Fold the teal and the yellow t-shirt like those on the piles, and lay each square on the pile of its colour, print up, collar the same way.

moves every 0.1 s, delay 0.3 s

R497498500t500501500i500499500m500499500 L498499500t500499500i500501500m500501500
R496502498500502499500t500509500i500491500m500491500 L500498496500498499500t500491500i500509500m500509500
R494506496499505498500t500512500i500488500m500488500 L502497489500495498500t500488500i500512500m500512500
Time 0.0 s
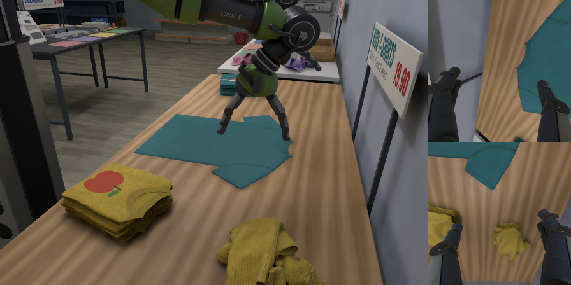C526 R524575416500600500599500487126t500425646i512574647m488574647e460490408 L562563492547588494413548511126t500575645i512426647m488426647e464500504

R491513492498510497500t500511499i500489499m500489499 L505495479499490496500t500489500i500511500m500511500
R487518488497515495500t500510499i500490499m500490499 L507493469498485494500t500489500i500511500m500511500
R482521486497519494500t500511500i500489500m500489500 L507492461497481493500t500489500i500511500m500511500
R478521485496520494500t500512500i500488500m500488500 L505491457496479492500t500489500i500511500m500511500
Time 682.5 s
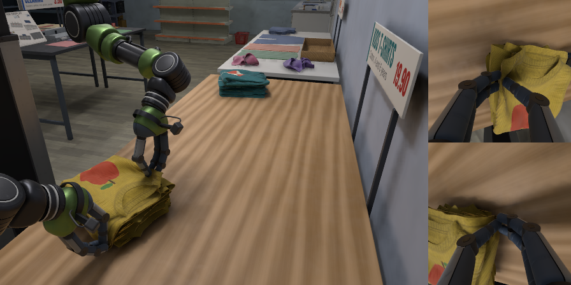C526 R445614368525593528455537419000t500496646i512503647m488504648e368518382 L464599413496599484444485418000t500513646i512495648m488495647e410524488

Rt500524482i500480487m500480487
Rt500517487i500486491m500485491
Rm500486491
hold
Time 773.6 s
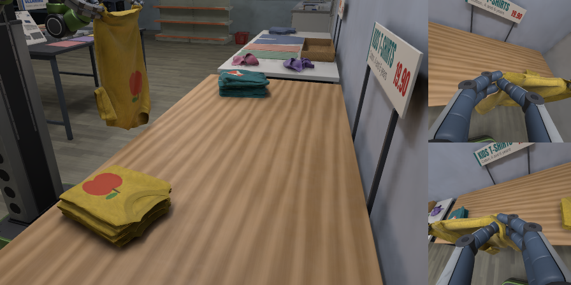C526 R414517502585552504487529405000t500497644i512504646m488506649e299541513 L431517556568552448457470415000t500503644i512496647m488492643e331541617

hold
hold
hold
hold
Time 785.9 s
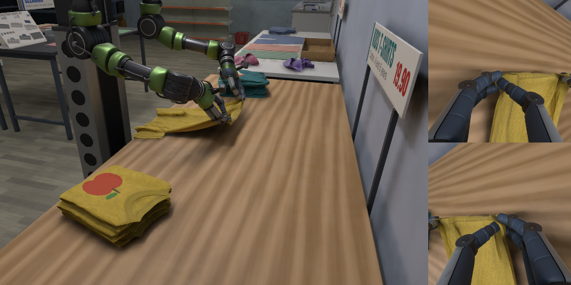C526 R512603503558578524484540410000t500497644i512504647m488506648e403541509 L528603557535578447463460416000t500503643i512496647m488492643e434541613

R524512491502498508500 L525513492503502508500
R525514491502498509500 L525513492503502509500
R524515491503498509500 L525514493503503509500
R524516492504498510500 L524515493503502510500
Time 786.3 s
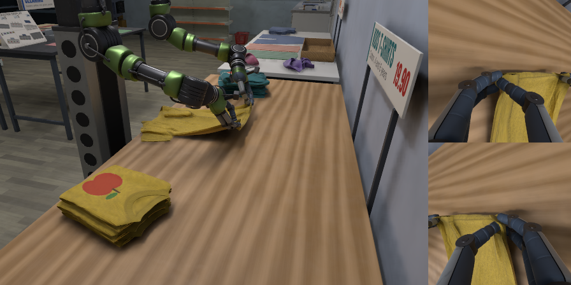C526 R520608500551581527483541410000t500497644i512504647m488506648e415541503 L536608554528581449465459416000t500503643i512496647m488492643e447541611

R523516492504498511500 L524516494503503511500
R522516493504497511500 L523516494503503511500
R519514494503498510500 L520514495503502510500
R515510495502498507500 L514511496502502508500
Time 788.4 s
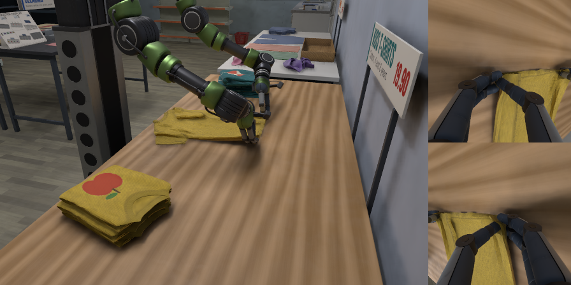C526 R534618496532588535478543412000t500497644i512504647m488505648e444533491 L551618550507588453469457415000t500503643i512496647m488492643e478533605

R503500498 L504503499504500500500
R502500499500499502500 L503503499504500500500
R501500499
hold
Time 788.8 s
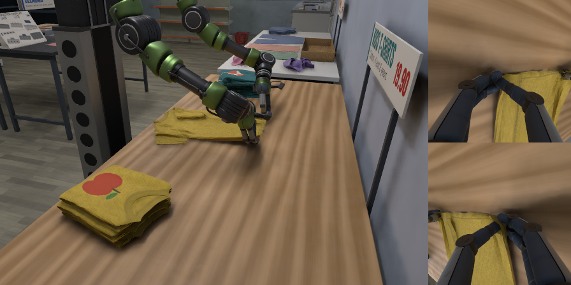C526 R535618495530588536478544413000t500497644i512504647m488505648e447532490 L552619549507590456469460414000t500503643i512496647m488492643e481532604

hold
L499499500
hold
hold
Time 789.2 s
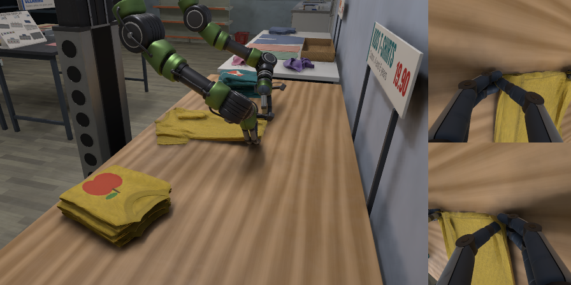C526 R536618495529589537478543413000t500497644i512504647m488505648e448531489 L553620549507591459469462413000t500503643i512496647m488492643e481531603

L500499501t500476483i500525485m500513494
L501499502t500493494i500508493m500502499
L502499503t500514501i500489498m500489503
L502498504t500521502i500482499m500485504
L502498504t500523503i500480501m500484504
L501498504t500513501i500487501m500490502
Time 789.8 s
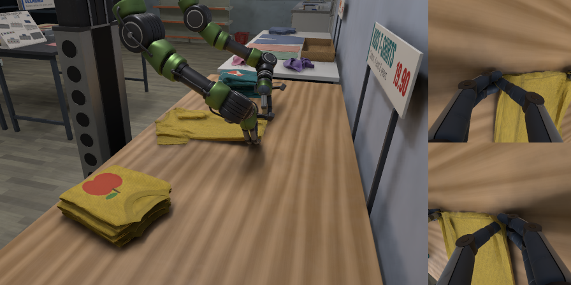C526 R536618495529589537478543413000t500497644i512504647m488505648e448531489 L553620549507591459469462413000t500504643i512495646m488492643e482531603

L501499504t500504500i500495500m500490502
L501499504t500499500i500500501m500491502
L501498504i500501500m500491502
L501497504m500491503
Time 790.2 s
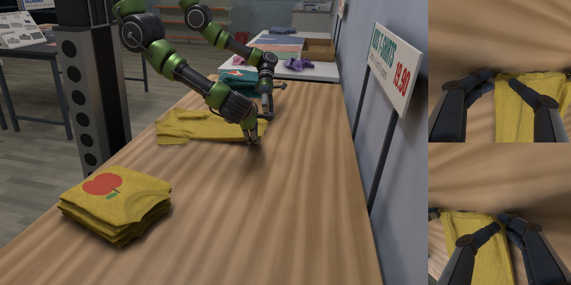C526 R536618495529589537478543413000t500497644i512504647m488505648e448531489 L554619550507591459469462413030t500526645i512476646m488481645e482531604

L501495504501500499500m500491503
L500491504503499499500
L499486502505499499500
L498481498507499499500m500498500
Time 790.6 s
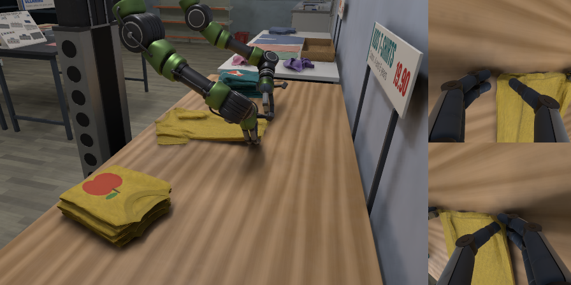C526 R536618495529589537478543413000t500497644i512504647m488505648e448531489 L555618552507591459469462412030t500524645i512477647m488477646e482531604

L494481492510500499500m500504499
L491483487512499498500m500506498
L488487482514499497500m500505499
L487490480514499496500
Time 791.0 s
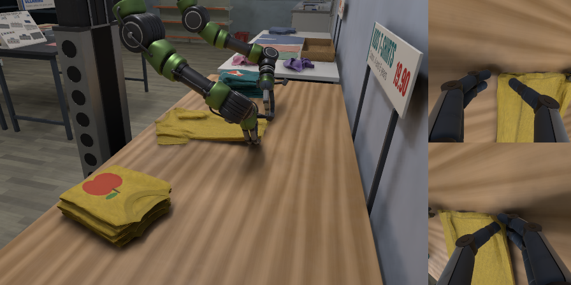C526 R536618495529589537478543413000t500497644i512504647m488505648e448531489 L555614552508593464470468410033t500524645i512477646m488471648e477533604

L487492479514499496500
L487493480513499497500
L489495482511499497500
L491496486508499498500
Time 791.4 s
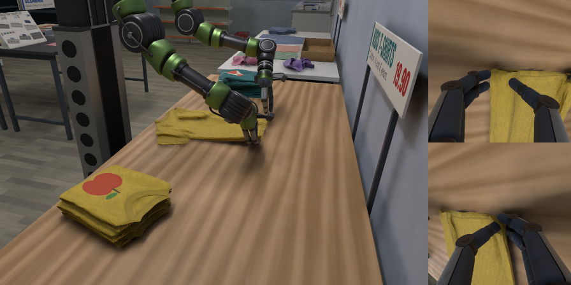C526 R536618495529589537478543413000t500497644i512504647m488505648e448531489 L552610547511597479470483406030t500524645i512477646m488477647e471535601

L494497492
hold
hold
L499499500
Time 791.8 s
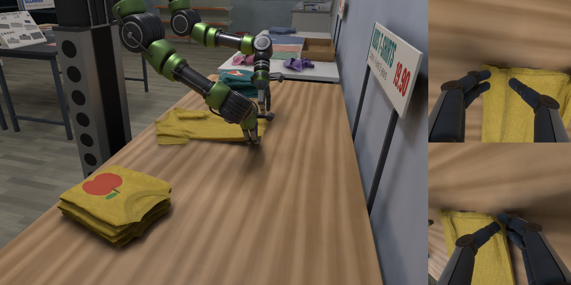C526 R536618495529589537478543413000t500497644i512504647m488505648e448531489 L549609541514599491471496404030t500524645i512477646m488477647e469536599

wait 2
L498502498502500500500t500499500i500501500m500502500
L497506495505500500500t500493498i500506498m500506498
L496511491509500501500t500498500i500502500m500502500
L495515489511499501500t500492498i500506499m500507498
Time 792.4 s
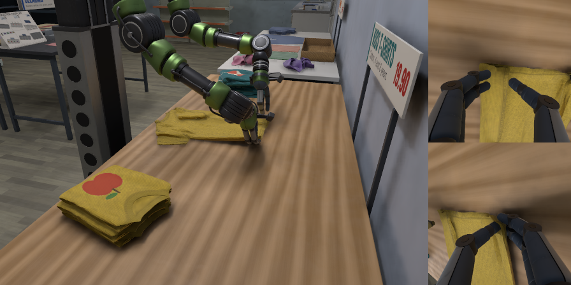C526 R536618495529589537478543413000t500497644i512504647m488505648e448531489 L548608541514599492471496404030t500524645i512477646m488477647e469536598

L495519490510499501500t500499500i500501500m500501500
L496520493t500502501i500498501m500498501
L498519497i500497501
L499514500
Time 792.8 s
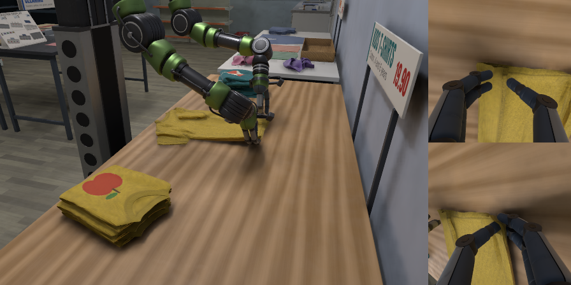C526 R536618495529589537478543413000t500497644i512504647m488505648e448531489 L547612538513599501471505404019t500518644i512482646m488482645e472534594

L499509502
hold
L499501501500500500500
hold
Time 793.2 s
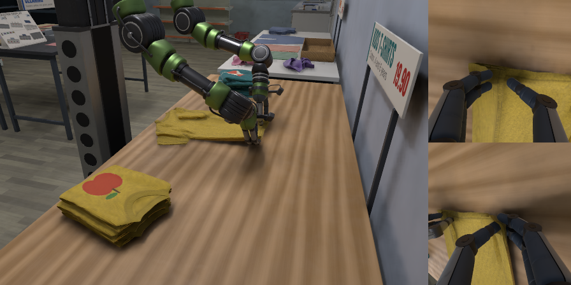C526 R536618495529589537478543413000t500497644i512504647m488505648e448531489 L547618537513599505472509404025t500521645i512480646m488480647e474533592

L499499500
hold
Lt500496500i500505500m500505500
L499499500
L499500500t500496500i500505500m500506500
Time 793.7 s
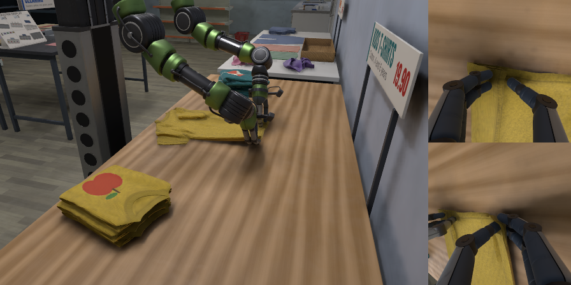C526 R536618495529589537478543413000t500497644i512504647m488505648e448531489 L547619537513599505472509405025t500521645i512479646m488480647e474533592

Lt500496500i500505500m500506500
Lt500496500i500505500m500506500
Lt500496500i500505500m500506500
Lt500496500i500505500m500506499
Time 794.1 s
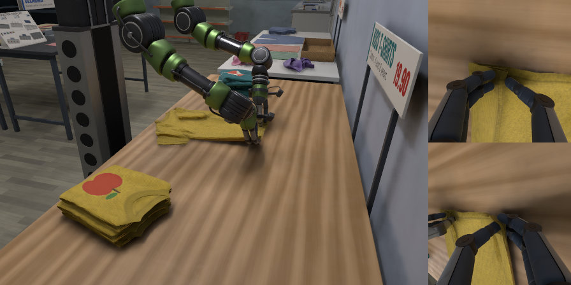C526 R536618495529589537478543413000t500497644i512504647m488505648e448531489 L547619537513599505472509405015t500517645i512485647m488485647e474533592

Lt500496500i500505500m500506499
Lt500496500i500505500m500506500
Lt500496500i500505500m500505500
Lt500495500i500505500m500505500
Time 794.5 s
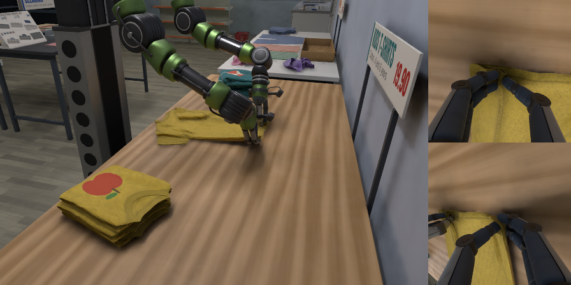C526 R536618495529589537478543413000t500497644i512504647m488505648e448531489 L546619537513599505472509405004t500512645i512491647m488492647e474533592

Lt500495500i500506500m500506500
Lt500496499i500506499m500506499
Lt500485493i500512495m500513494
Lt500472484i500521488m500523487
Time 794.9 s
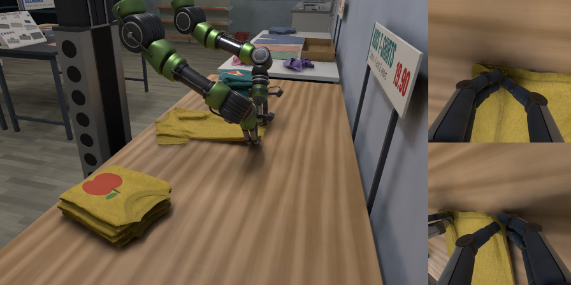C526 R536618495529589537478543413000t500497644i512504647m488505648e448531489 L547619537513599505472509405000t500510647i512494648m488494648e474533592

Lt500465476i500528483m500529482
Li500527483
hold
L499500499
Lt500468478
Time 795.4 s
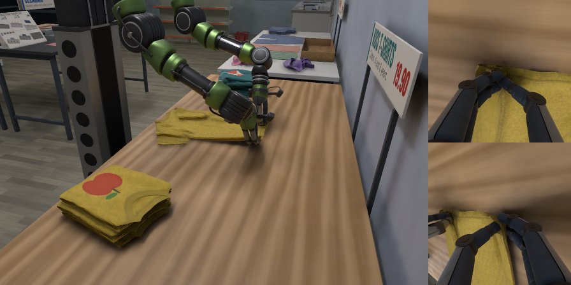C526 R536618495529589537478543413000t500497644i512504647m488505648e448531489 L546619537513599505472509405000t500507645i512497647m488498647e474533592

hold
L499499499
hold
L499499499
hold
L499500499
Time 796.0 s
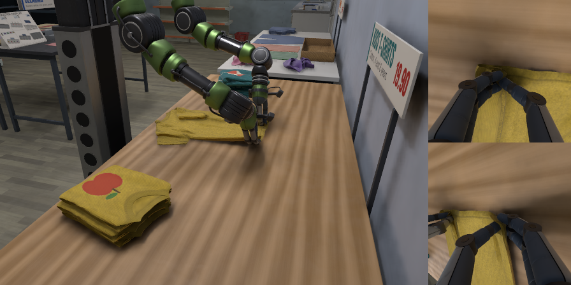C526 R536618495529589537478543413000t500497644i512504647m488505648e448531489 L546619536513599505472509405000t500507645i512497647m488498647e474532592

hold
hold
hold
hold
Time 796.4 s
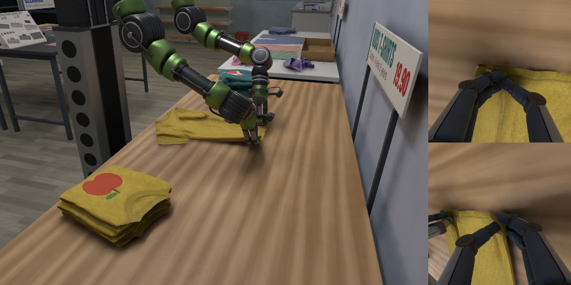C526 R536618495529589537478543413000t500497644i512504647m488505648e448531489 L546619536513599505472509405000t500507645i512497647m488498647e474532591

L499496500500500499500
L498493499501500498500
L498489497501500497500
L498486494502500496500
L497487490502500496500
L495489487502500496500
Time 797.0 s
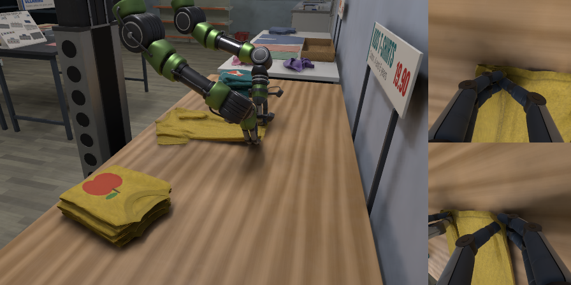C526 R536618495529589537478543413000t500497644i512504647m488505648e448531489 L546618535514599506472510405000t500507645i512497647m488498647e473533592

L494493485501500496500
L494495484500500496500
L493498483
L494501483
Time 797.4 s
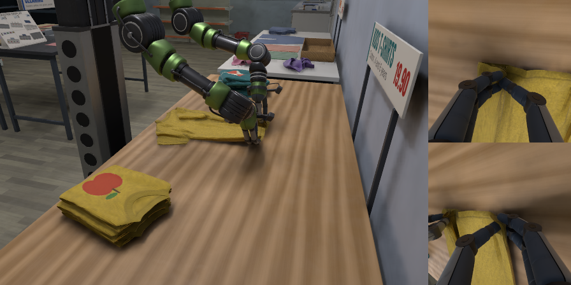C526 R536618495529589537478543413000t500497644i512504647m488505648e448531489 L546614532518598508472513405000t500507645i512497647m488498647e471534591

L494505484
L495508487
L495509490
L497508492
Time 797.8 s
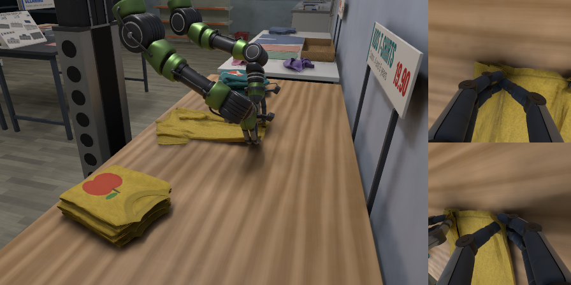C526 R536618495529589537478543413000t500497644i512504647m488505648e448531489 L544614526521597508473514405000t500507645i512497647m488498647e471533589

hold
hold
hold
hold
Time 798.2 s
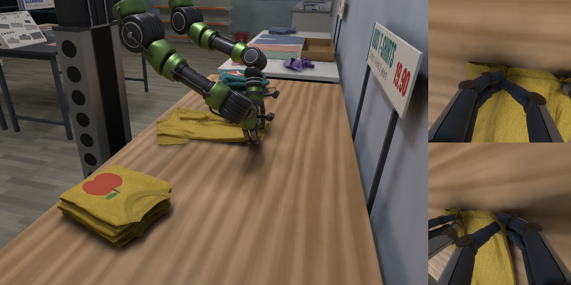C526 R536618495529589537478543413000t500497644i512504647m488505648e448531489 L543617523521597508473514405000t500507645i512497647m488498647e472532586

hold
hold
L498500501
hold
hold
L499499501
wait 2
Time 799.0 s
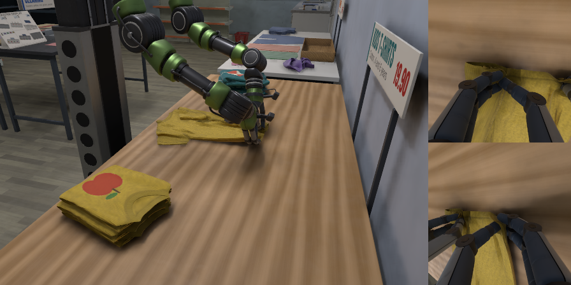C526 R536618495529589537478543413000t500497644i512504647m488505648e448531489 L542618522521597508473514405000t500507645i512497647m488498647e472532586

L500495505499500500500
L502491509497501501500
L503484515494501501500
L505479520491501501500
L505477523490501502500
L505477526490501502500
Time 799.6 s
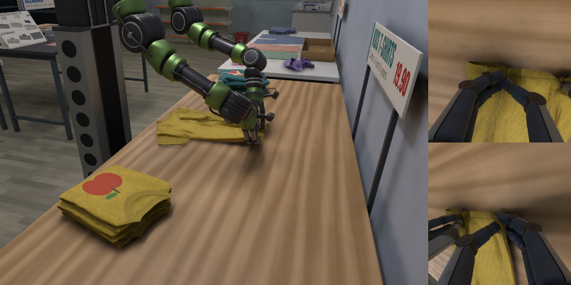C526 R536618495529588537478543413000t500497644i512504647m488505648e448531489 L543616524520598506472512405000t500507645i512497647m488498647e471533589

L504478527490501502500
L504479528490501502500
L505480529490501502500
L505481529490501502500
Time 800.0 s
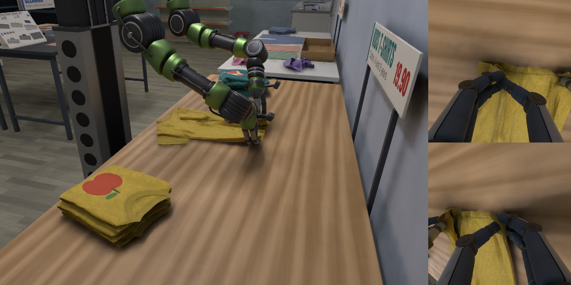C526 R536618495529588537478543413000t500497644i512504647m488505648e448531489 L545609531519598495471501404000t500507645i512497647m488498647e467536596

L505483530491501501500
L503485530492501500500
L503488526
L502491521496500500500
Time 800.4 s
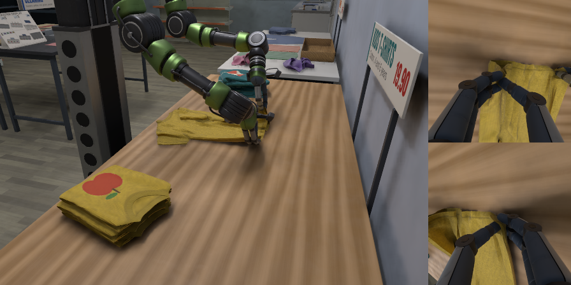C526 R536618495529588537478543413000t500497644i512504647m488505648e448531489 L546602540516597484470489405000t500507645i512497647m488498647e464538602

L501495513
hold
hold
L499499501
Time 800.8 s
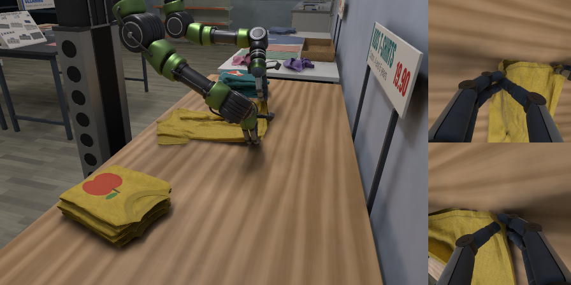C526 R536618495529589537478543413000t500497644i512504647m488505648e448531489 L547599548516596477469483406000t500507645i512497647m488498647e462538605

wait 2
L499503499502500499500
L500507497504500499500
L499511492508499498500
L499514487511499498500
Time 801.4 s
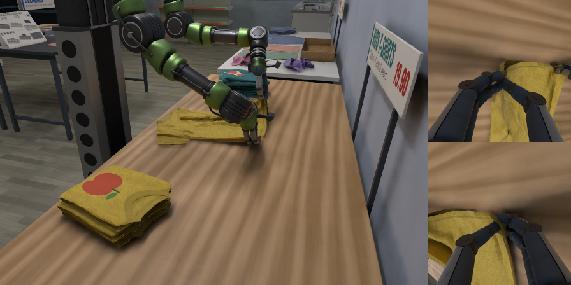C526 R536618495529589537478543413000t500497644i512504647m488505648e448531489 L547599549516596477470482406000t500507645i512497647m488498647e462539605

L497514482512498498500
L496513479512499498500
L496510478512499498500
L496509477511499497500
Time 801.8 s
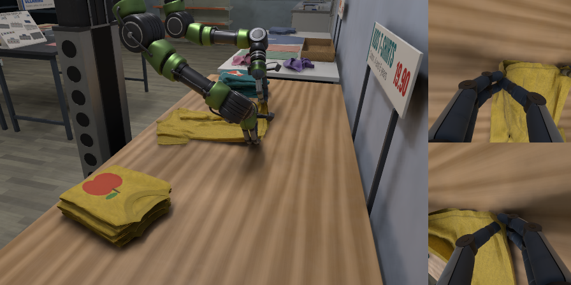C526 R536618495529589537478543413000t500497644i512504647m488505648e448531489 L547602546518597486470491405000t500507645i512497647m488498647e463538602

L495509478510499498500
L495510478509499498500
L495510478509499499500
L495511479508499498500
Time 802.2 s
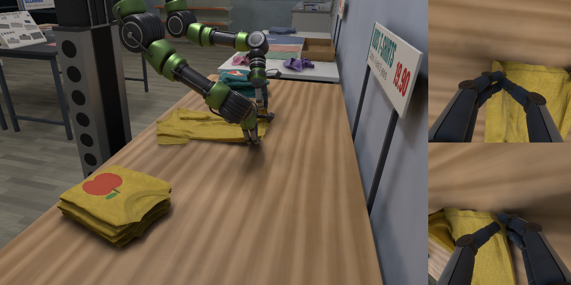C526 R536618495529589537478543413000t500497644i512504647m488505648e448531489 L546606539520598499471505404000t500507645i512497647m488498647e466537597

L495512479508499498500
L495514481507499498500
L495515482506499499500
L495516484505500499500
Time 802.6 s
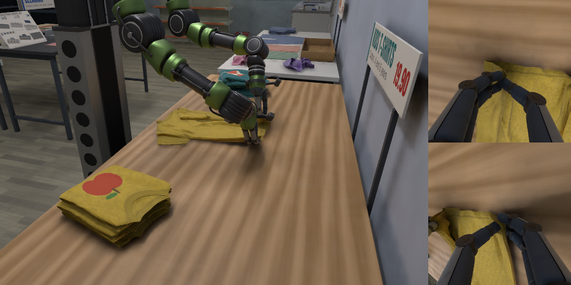C526 R536618495529589537478543413000t500497644i512504647m488505648e448531489 L545610532522597509473515405000t500507645i512497647m488498647e469534592

L496515488504500499500
L497512492
L497508496501500499500
hold
